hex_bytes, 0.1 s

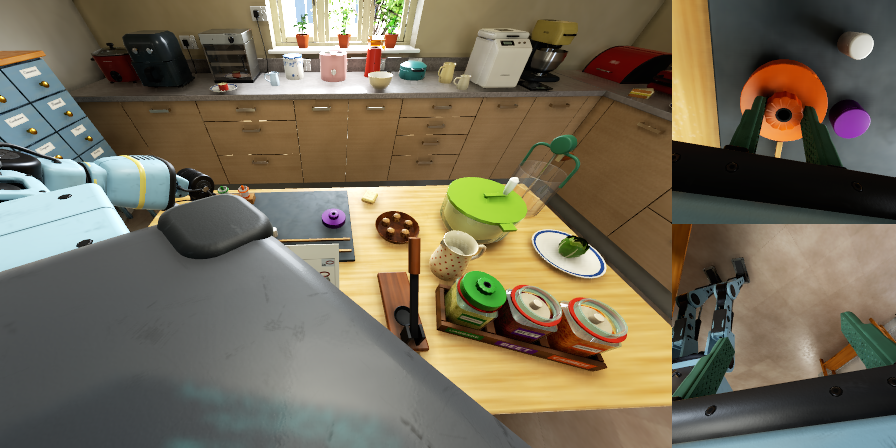R 503 268 -209, -15 97 -17, 74 0 -67, 110. L -373 562 487, 0 100 0, 5 0 100, 37. Base. Head 42 46. Camera 619, 0 72 69, 100 0 0

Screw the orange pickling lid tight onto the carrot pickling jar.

8008008008008008000007F5800762800800800BE7800800800800800
